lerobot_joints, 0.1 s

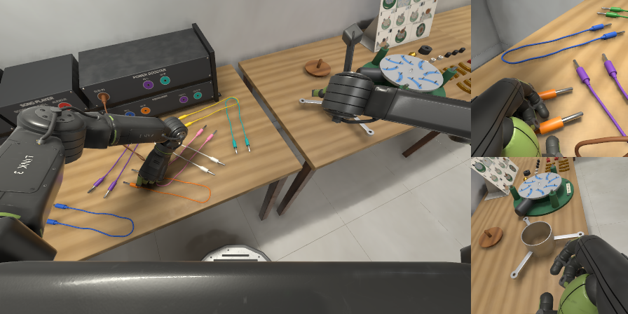R joints 80 53 -86 125 -147 100 -12, 523 -243 269, 71 23 -67, 17 -97 -17, 14, tips 17 27 106, 17 68 108, 6 44 74, -10 40 66, -22 39 59. L joints 72 25 -119 67 -93 97 45, 413 326 -3, 12 51 -85, 97 -23 0, 14, tips 17 -26 106, 18 -67 108, 6 -43 74, -10 -40 66, -21 -39 60. Torso joints 446. Base. Head 0 58. Camera 91 -1 640, 52 0 -85, 0 -100 0
{"right_j1.pos": 80.1, "right_j2.pos": 52.6, "right_j3.pos": -86.3, "right_j4.pos": 124.7, "right_j5.pos": -147.3, "right_j6.pos": 99.9, "right_j7.pos": -12.1, "right_grip.pos": 15, "right_thumb_x.pos": 16.7, "right_thumb_y.pos": 26.5, "right_thumb_z.pos": 106.4, "right_index_x.pos": 17.1, "right_index_y.pos": 67.7, "right_index_z.pos": 107.8, "right_middle_x.pos": 6.0, "right_middle_y.pos": 43.6, "right_middle_z.pos": 74.5, "right_ring_x.pos": -9.9, "right_ring_y.pos": 40.1, "right_ring_z.pos": 65.8, "right_little_x.pos": -21.7, "right_little_y.pos": 39.3, "right_little_z.pos": 59.1, "left_j1.pos": 72.2, "left_j2.pos": 25.3, "left_j3.pos": -119.4, "left_j4.pos": 66.8, "left_j5.pos": -93.2, "left_j6.pos": 96.9, "left_j7.pos": 44.6, "left_grip.pos": 15, "left_thumb_x.pos": 16.8, "left_thumb_y.pos": -25.9, "left_thumb_z.pos": 105.9, "left_index_x.pos": 17.5, "left_index_y.pos": -67.0, "left_index_z.pos": 107.6, "left_middle_x.pos": 6.1, "left_middle_y.pos": -43.5, "left_middle_z.pos": 74.2, "left_ring_x.pos": -10.0, "left_ring_y.pos": -40.2, "left_ring_z.pos": 66.2, "left_little_x.pos": -21.2, "left_little_y.pos": -39.0, "left_little_z.pos": 59.8, "t1.pos": 445.9, "forward.pos": 0.0, "left.pos": 0.0, "turn_left.pos": 0.0, "pan.pos": 0.1, "tilt.pos": 58.3}

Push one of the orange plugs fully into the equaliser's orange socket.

{"right_j1.pos": 80.2, "right_j2.pos": 52.5, "right_j3.pos": -86.3, "right_j4.pos": 124.6, "right_j5.pos": -147.3, "right_j6.pos": 99.9, "right_j7.pos": -12.1, "right_grip.pos": 15, "right_thumb_x.pos": 16.7, "right_thumb_y.pos": 26.5, "right_thumb_z.pos": 106.4, "right_index_x.pos": 17.0, "right_index_y.pos": 67.5, "right_index_z.pos": 107.7, "right_middle_x.pos": 6.0, "right_middle_y.pos": 43.6, "right_middle_z.pos": 74.4, "right_ring_x.pos": -9.9, "right_ring_y.pos": 39.9, "right_ring_z.pos": 65.6, "right_little_x.pos": -21.5, "right_little_y.pos": 39.5, "right_little_z.pos": 58.3, "left_j1.pos": 71.9, "left_j2.pos": 25.1, "left_j3.pos": -119.5, "left_j4.pos": 66.2, "left_j5.pos": -93.3, "left_j6.pos": 96.6, "left_j7.pos": 44.5, "left_grip.pos": 15, "left_thumb_x.pos": 16.8, "left_thumb_y.pos": -25.8, "left_thumb_z.pos": 106.0, "left_index_x.pos": 17.5, "left_index_y.pos": -67.1, "left_index_z.pos": 107.6, "left_middle_x.pos": 6.1, "left_middle_y.pos": -43.4, "left_middle_z.pos": 75.1, "left_ring_x.pos": -9.3, "left_ring_y.pos": -40.3, "left_ring_z.pos": 66.4, "left_little_x.pos": -20.6, "left_little_y.pos": -39.1, "left_little_z.pos": 59.9, "t1.pos": 445.8, "forward.pos": -0.1, "left.pos": 0.0, "turn_left.pos": 0.0, "pan.pos": 0.1, "tilt.pos": 58.2}
